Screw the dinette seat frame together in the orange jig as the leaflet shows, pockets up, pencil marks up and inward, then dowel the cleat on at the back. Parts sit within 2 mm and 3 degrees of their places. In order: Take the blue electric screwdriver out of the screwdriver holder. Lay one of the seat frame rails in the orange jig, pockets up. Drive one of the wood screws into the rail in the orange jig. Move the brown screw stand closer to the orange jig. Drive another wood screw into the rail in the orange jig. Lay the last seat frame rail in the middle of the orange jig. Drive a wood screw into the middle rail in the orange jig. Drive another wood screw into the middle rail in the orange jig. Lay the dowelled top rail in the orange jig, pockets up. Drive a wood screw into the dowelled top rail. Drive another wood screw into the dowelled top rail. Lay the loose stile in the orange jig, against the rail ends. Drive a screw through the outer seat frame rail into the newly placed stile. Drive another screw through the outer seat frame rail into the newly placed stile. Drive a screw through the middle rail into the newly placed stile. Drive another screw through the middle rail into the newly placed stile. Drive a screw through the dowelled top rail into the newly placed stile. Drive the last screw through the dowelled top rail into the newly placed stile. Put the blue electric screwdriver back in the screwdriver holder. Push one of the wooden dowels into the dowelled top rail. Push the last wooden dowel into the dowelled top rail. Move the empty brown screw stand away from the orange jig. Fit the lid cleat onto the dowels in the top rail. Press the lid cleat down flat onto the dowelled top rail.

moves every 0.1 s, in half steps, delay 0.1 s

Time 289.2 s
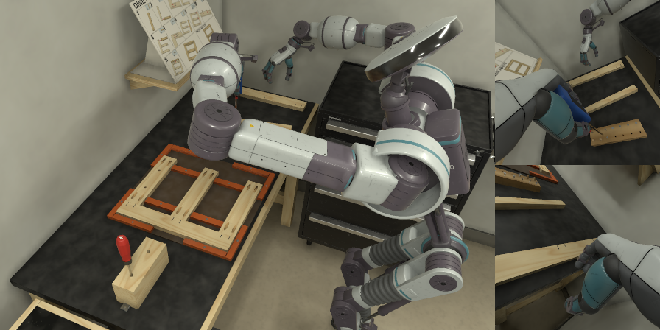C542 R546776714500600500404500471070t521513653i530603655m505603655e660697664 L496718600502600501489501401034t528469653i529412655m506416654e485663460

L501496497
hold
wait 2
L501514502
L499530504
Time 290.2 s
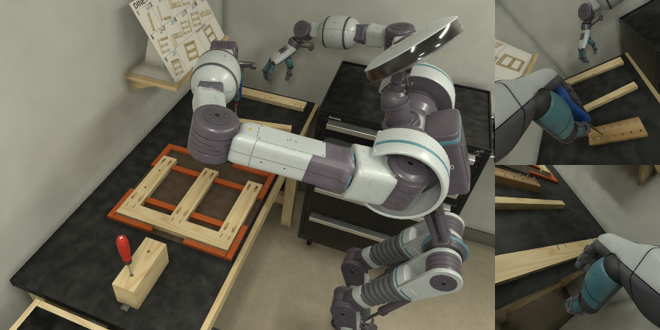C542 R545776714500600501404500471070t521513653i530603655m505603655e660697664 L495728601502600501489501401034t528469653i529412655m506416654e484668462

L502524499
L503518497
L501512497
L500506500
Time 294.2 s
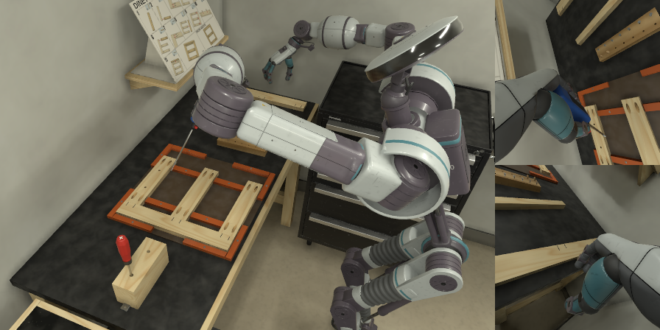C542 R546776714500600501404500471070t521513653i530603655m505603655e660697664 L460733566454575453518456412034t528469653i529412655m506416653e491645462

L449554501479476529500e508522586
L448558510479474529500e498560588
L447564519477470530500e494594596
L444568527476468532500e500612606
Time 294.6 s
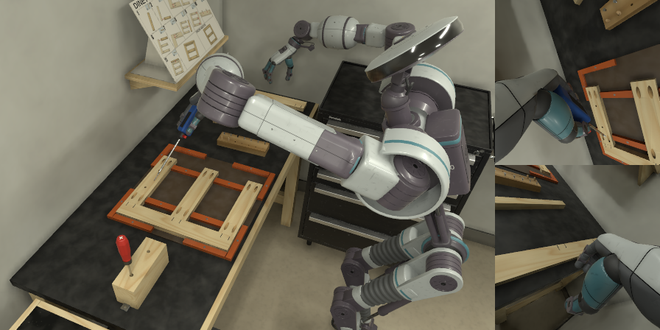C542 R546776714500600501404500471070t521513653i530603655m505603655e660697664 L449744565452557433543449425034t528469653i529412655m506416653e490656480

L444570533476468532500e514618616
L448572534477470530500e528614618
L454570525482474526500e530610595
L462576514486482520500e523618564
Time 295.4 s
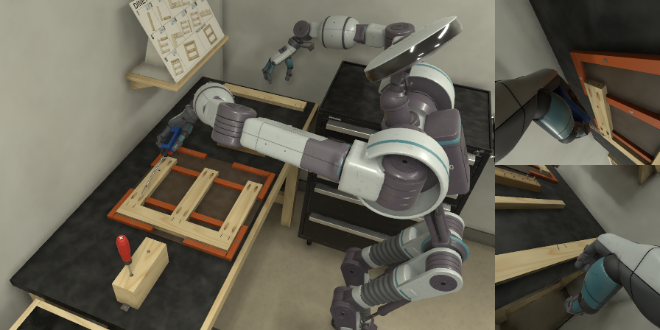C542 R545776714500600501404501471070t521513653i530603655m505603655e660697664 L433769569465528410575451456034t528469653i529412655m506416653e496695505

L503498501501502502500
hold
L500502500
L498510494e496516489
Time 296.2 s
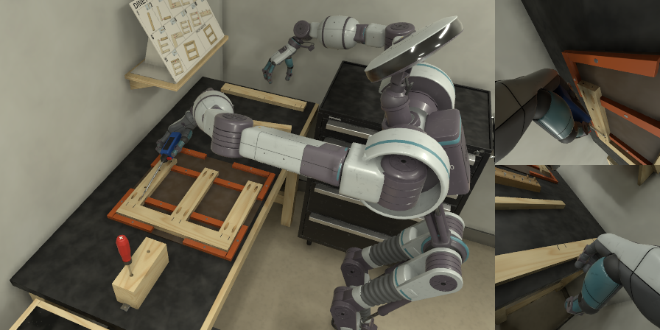C542 R545776714500600501404500471070t521513653i530603655m505603655e660697664 L432773566464528411575452455034t528469653i529412655m506416653e494699501

L486510461
L486508462
L490506472
L488506472
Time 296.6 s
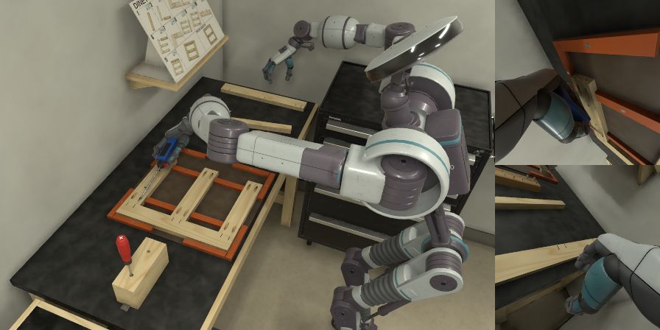C542 R546776714500600500404500471070t521513653i530603655m505603655e660697664 L430774561464528411575452454034t528469653i529412655m506416653e491700496

L486506473
hold
L486506473
hold
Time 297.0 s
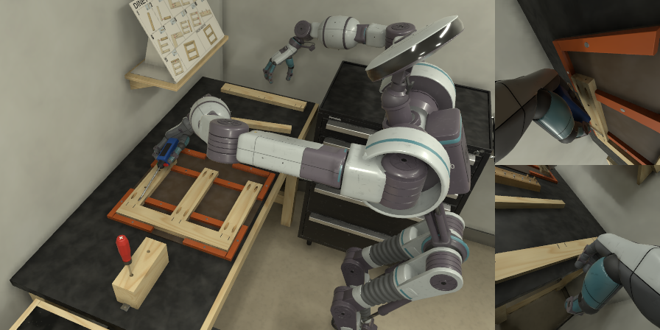C542 R546776714500600500404500471070t521513653i530603655m505603655e660697664 L430774561464528411575453454034t529469653i528412655m506416653e491700495

L485508471
hold
L485506469
L485506469
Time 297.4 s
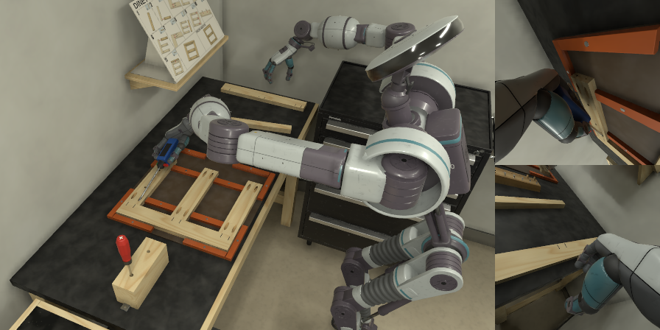C542 R546776714500600500404500471070t521513653i530603655m505603655e660697664 L430774561464528411575453454034t529469653i528412655m506416653e491700495

L483506470
L483506470
L482506468
hold
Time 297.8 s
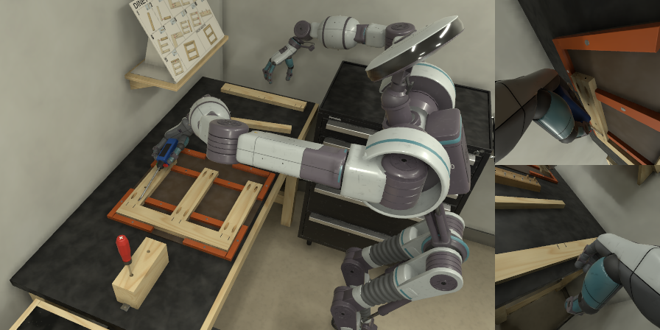C542 R546776714500600500404500471070t521513653i530603655m505603655e660697664 L430774560464528411575453454034t530469653i528412655m506417653e491700494

hold
L484506468
hold
L482506468
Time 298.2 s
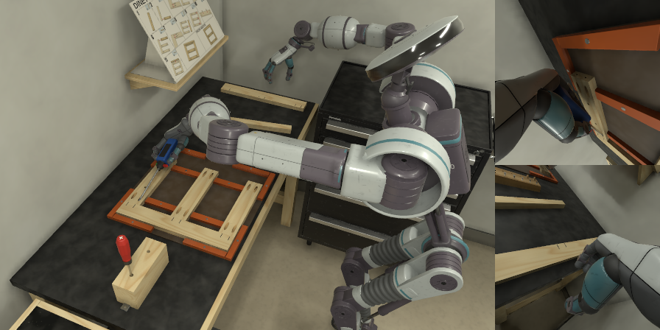C542 R546776714500600500404500471070t521513653i530603655m505603655e660697664 L430774560464528411575453454034t530469653i528412655m506417653e490699494

L482506468
hold
L482506468
L482506468
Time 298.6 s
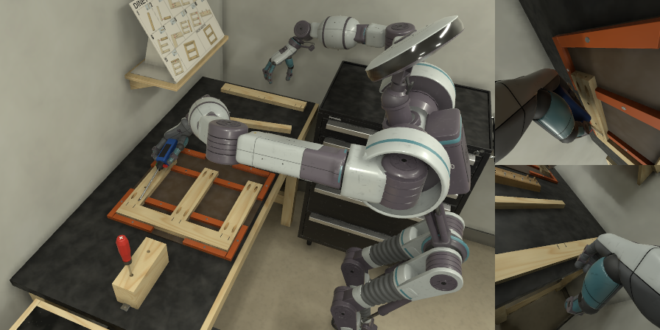C542 R546776714500600500404500471070t521513653i530603655m505603655e660697664 L429774560464528411576453454034t531469653i528412655m506417653e490699494

hold
L484506468
L484506468
L484508468
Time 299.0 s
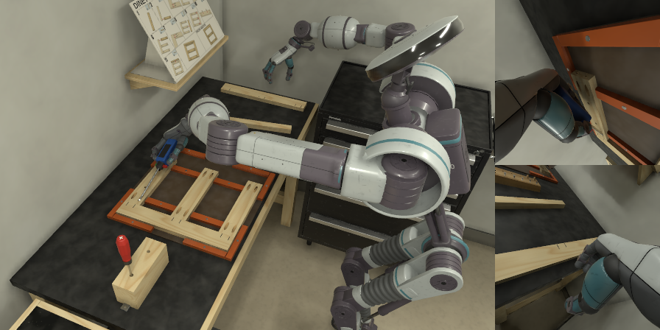C542 R546776714500600500404500471070t521513653i530603655m505603655e660697664 L429774559464528411576453454034t532469653i528412655m506418653e490699493

L481508466
hold
L481508466
L483508464
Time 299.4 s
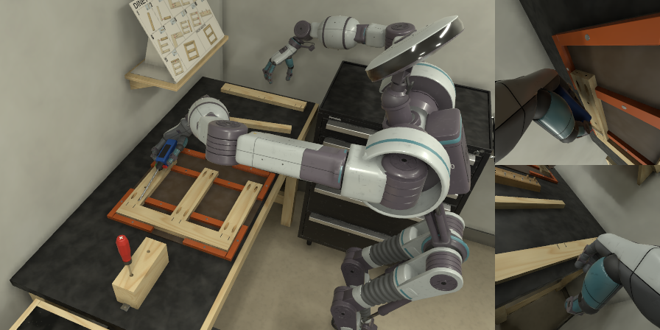C542 R546776714500600500404500471070t521513653i530603655m505603655e660697664 L429774559464529411576453454033t532469653i528412655m506418653e490699493

L483508464
L481508464
L481510464
hold
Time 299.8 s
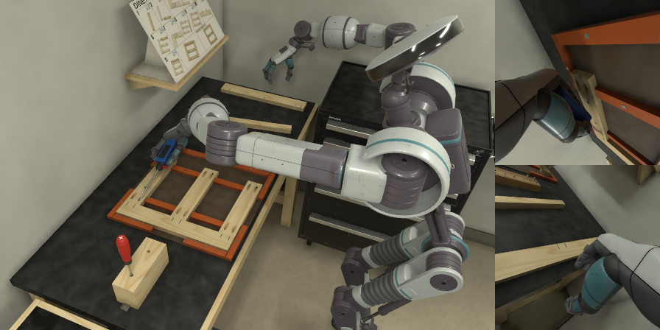C542 R546776714500600500404500471070t521513653i530603655m505603655e660697664 L429774559464529411576453454033t533469653i528412655m506418652e490699493

L482508462
hold
L481508464
hold
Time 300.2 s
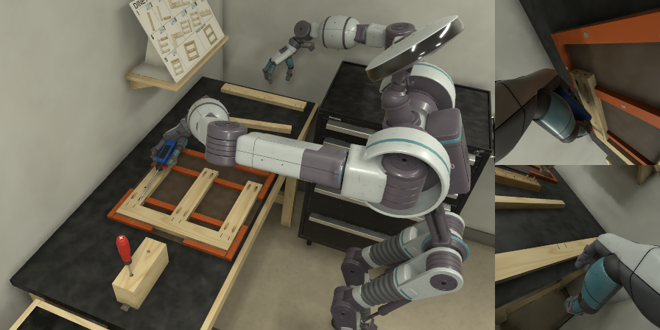C542 R546776714500600500404500471070t521513653i530603655m505603655e660697664 L429774558464529411576453454033t533469653i528412655m506419652e490699492

hold
hold
L483508466
hold
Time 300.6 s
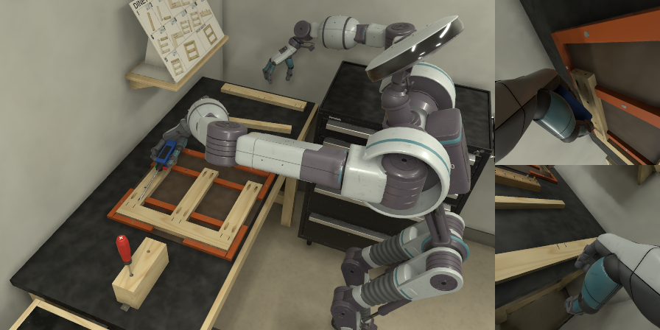C542 R546776714500600500404500471070t521513653i530603655m505603655e660697664 L428774558464529411576454454032t537468653i527412655m506421652e490699492

hold
L494502489e501494502
L504496511e509494524
L512484532
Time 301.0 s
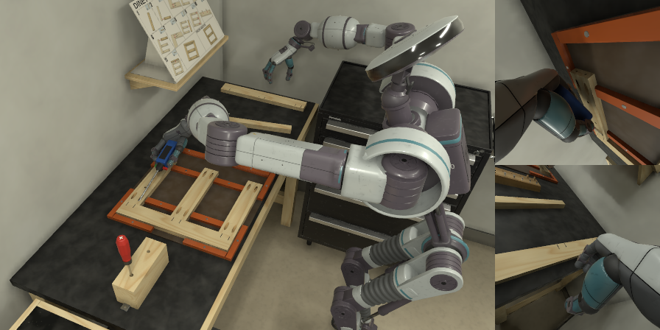C542 R546776714500600500404500471070t521513653i530603655m505603655e660697664 L429774559464528411576454455033t534469653i528412655m506419653e491699494

L520470548t496465488m501512495
L526446548499502498500
L528430537501502497500
L539416526507506491500e492446490
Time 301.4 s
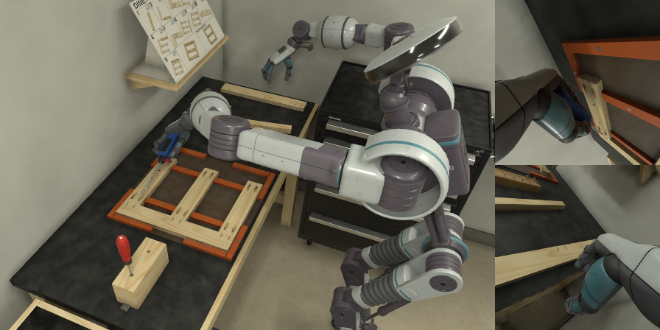C542 R545776714500600500404500471070t521513653i530603655m505603655e660697664 L432766567464528411575452455034t531469653i529412655m507417653e493695500

L558418524514508484500e487442477
L582418528520514480500e482440457
L603426531527518473500e479452448
L615428531531520469500e478462440
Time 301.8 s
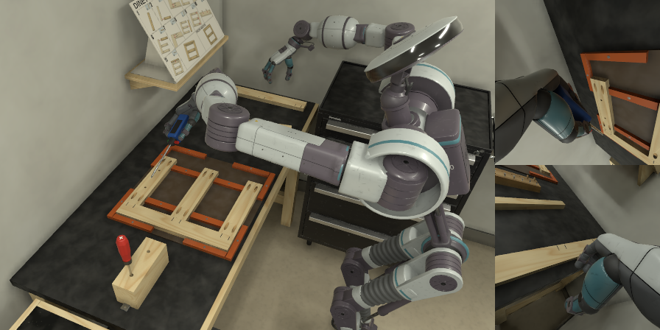C542 R545776714500600500404500471070t521513653i530603655m505603655e660697664 L449749574460545420563450440034t531469653i529412655m507417653e489683492

L619430529533520467500e480478445
L620428525534520464500e482484445
L618432521533522462500e483496447
L612432521535522462500e484506450
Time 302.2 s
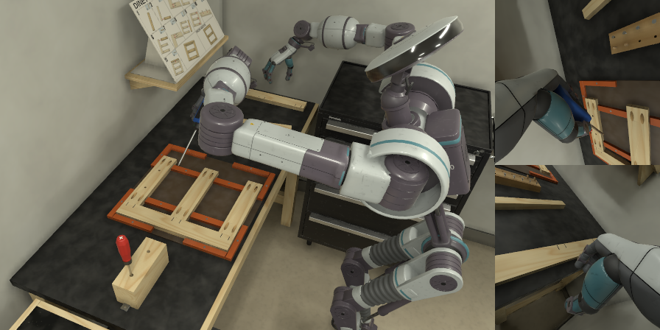C542 R546776714500600500404500471070t521513653i530603655m505603655e660697664 L470737580461568438543453422034t531469653i529412655m507417653e486679480

L609440520535524462500e486520454
L602444518535524462500e487524452
L597448516535524462500
L593458515534522460500
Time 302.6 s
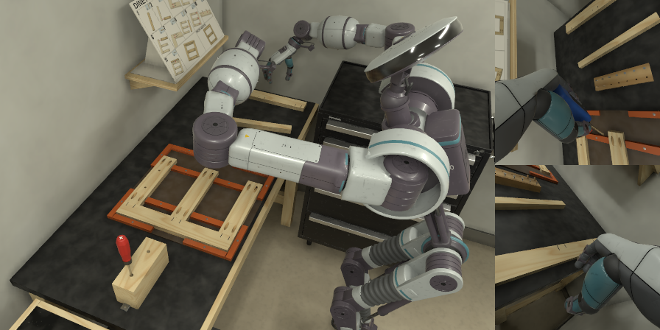C542 R546776714500600500404500471070t521513653i530603655m505603655e660697664 L493726586472589464517468407034t531469653i529412655m507417653e483684470

L588466515534522460500
L578472514534522464500
L567478514531520468500
L551486511523516475500e499550479
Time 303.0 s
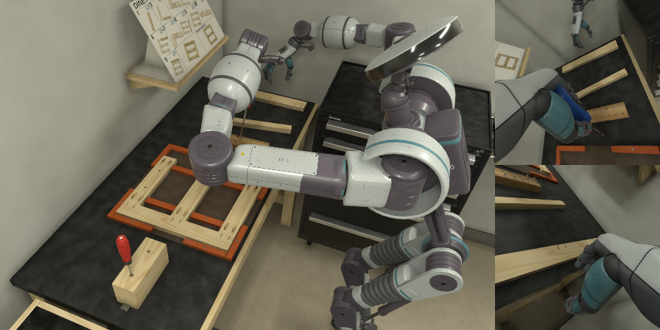C542 R545776714500600500404500471070t521513653i530603655m505603655e660697664 L513719591494600493493493401034t531469653i529412655m507417653e482696464

L533492509517510481500e500534489
L517496507509506488500
L508500504
hold
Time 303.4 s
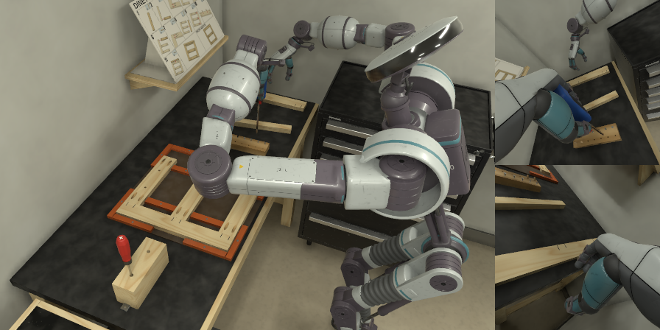C542 R546776714500600501404500471070t521513653i530603655m505603655e660697664 L518718593502600501488501401034t531469653i529412655m507417653e482701463

hold
hold
hold
Lt495464488
Lt492464487
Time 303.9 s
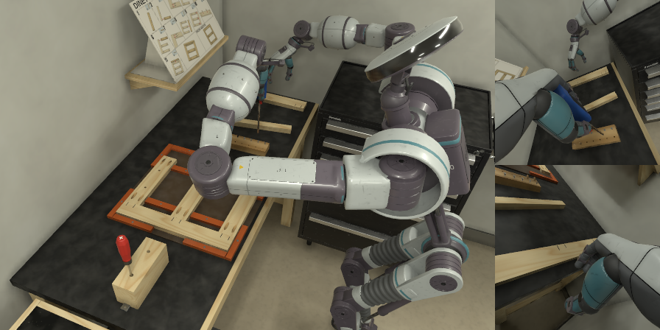C542 R546776714500600501404500471070t521513653i530603655m505603655e660697664 L518718593503600500488501401034t530469653i529412655m507417653e482701463

hold
hold
Lt497463487m500516494
hold
